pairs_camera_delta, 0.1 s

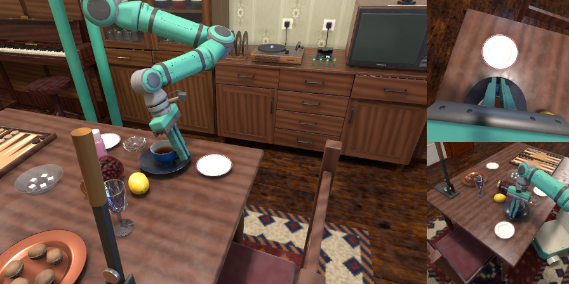R -99 44 969, 37 82 43, -24 53 -81, 11. Camera 1364, -4 -84 -54

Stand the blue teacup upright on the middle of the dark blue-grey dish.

position x=+0 y=+0 z=+0 rotation rx=+0.1 ry=+0.1 rz=+0.0 grip=-11
